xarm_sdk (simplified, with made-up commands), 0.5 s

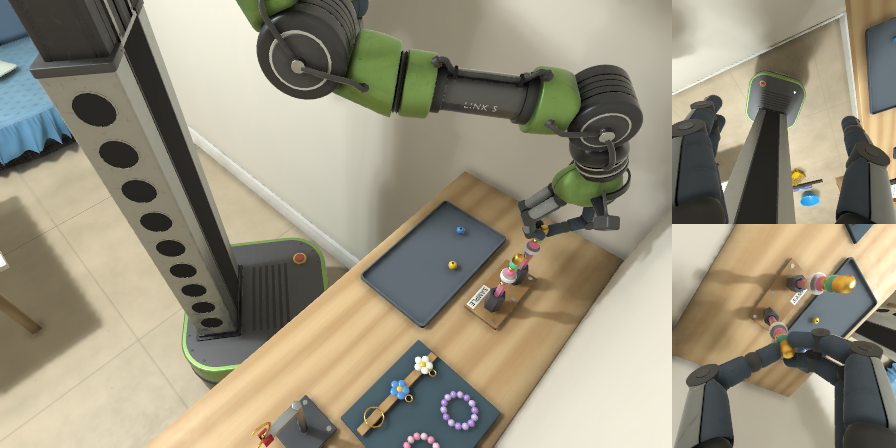R 564 -365 143, -24 2 -97, -96 11 24, 2, tips 0 -11 128, 12 11 130, -12 6 130. L 318 24 255, 2 -2 -100, 18 -98 2, 126, tips 0 75 145, 12 -74 147, -12 -74 147. Base. Camera 202 -733 669, 6 64 -77, 99 -13 -3
right.set_servo_cartesian([563.6, -364.6, 143.2, 166.0, -0.1, -96.2])
right.set_gripper_position(15)
right.move_thumb(0.0, -10.6, 128.0)
right.move_index(11.5, 11.5, 129.7)
right.move_middle(-11.5, 6.0, 129.8)
left.set_servo_cartesian([318.5, 23.5, 255.3, 178.9, -1.1, 10.3])
left.set_gripper_position(850)
left.move_thumb(0.0, 75.2, 145.4)
left.move_index(11.5, -74.1, 146.5)
left.move_middle(-11.5, -74.1, 146.5)
base.move(0.0, 0.0, 0.0)

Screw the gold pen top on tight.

right.set_servo_cartesian([562.6, -364.8, 144.3, 165.8, -0.1, -73.1])
right.set_gripper_position(44)
right.move_thumb(0.0, -13.2, 128.2)
right.move_index(11.5, 14.4, 129.9)
right.move_middle(-11.5, 8.4, 129.4)
left.set_servo_cartesian([318.6, 23.5, 255.3, 178.9, -1.1, 10.3])
base.move(0.1, 0.0, 0.0)
